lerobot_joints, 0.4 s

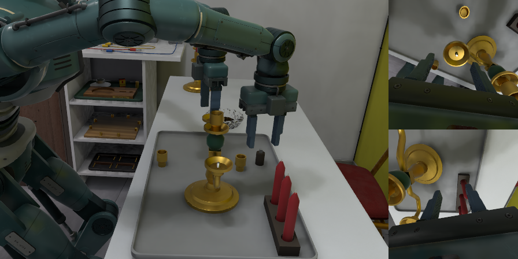R joints 113 26 -130 63 -57 75 -75, 589 -238 170, 0 1 -100, 98 19 0, 48. L joints 105 -7 -102 61 -70 85 76, 485 -96 191, 0 0 -100, 18 -98 0, 74. Torso joints 327. Base. Camera 372 -948 519, 8 91 -41, 100 -7 4
{"right_j1.pos": 113.4, "right_j2.pos": 25.8, "right_j3.pos": -130.5, "right_j4.pos": 63.4, "right_j5.pos": -56.6, "right_j6.pos": 75.0, "right_j7.pos": -75.2, "right_grip.pos": 44, "left_j1.pos": 105.0, "left_j2.pos": -7.4, "left_j3.pos": -102.3, "left_j4.pos": 61.2, "left_j5.pos": -70.3, "left_j6.pos": 85.2, "left_j7.pos": 76.2, "left_grip.pos": 67, "t1.pos": 327.3, "forward.pos": 0.0, "left.pos": 0.0, "turn_left.pos": 0.0}

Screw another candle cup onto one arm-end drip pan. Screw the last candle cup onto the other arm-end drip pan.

{"right_j1.pos": 106.9, "right_j2.pos": 21.3, "right_j3.pos": -124.0, "right_j4.pos": 64.0, "right_j5.pos": -62.2, "right_j6.pos": 73.3, "right_j7.pos": -83.4, "right_grip.pos": 44, "left_j1.pos": 106.1, "left_j2.pos": -0.4, "left_j3.pos": -105.8, "left_j4.pos": 83.9, "left_j5.pos": -72.1, "left_j6.pos": 76.9, "left_j7.pos": 90.1, "left_grip.pos": 67, "t1.pos": 327.4, "forward.pos": 0.0, "left.pos": 0.0, "turn_left.pos": 0.0}
